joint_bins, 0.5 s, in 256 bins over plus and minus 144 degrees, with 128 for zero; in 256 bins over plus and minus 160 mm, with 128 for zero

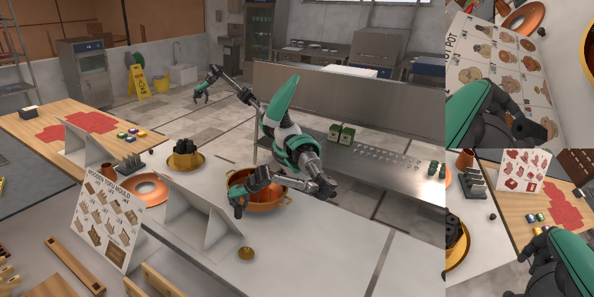R joints 146 62 -86 89 85 -99 34, 542 -350 338, 1 0 -100, 98 -17 1, 28, tips 15 17 124, 15 77 125, 7 43 74, -10 40 66, -21 39 60. L joints 107 86 -66 81 110 -86 -38, 508 491 167, 0 0 -100, -79 61 0, 15, tips 15 -25 124, 15 -64 126, 6 -45 63, -10 -43 56, -22 -42 51. Torso joints 131. Base. Camera 764 1428 981, -18 -86 -48, -98 20 0

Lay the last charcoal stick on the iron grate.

128 128 128 128 128 128 128 77 128 128 128 128 128 128 128 128 128 128 128 128 128 128 128 135 115 122 125 132 125 124 0 128 128 128 128 128 128 128 128 128 128 128 128 128 128 128 128 128 128 128
